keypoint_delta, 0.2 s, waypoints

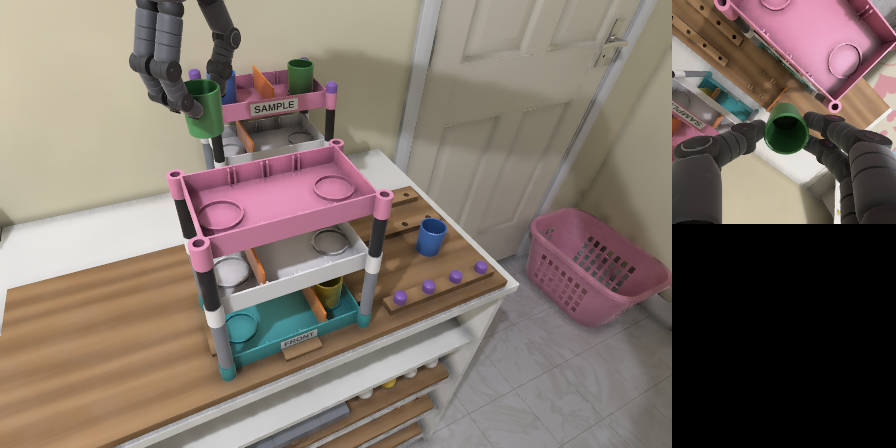R -161 220 501, 0 100 1, -45 1 -90, 40, tips 0 -31 176, 15 32 178, -15 31 178. Base. Camera 577, 4 66 75, 100 -6 0

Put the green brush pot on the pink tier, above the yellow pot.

R539489487497500486507500514t500513496i500488497m500489497 B500500500
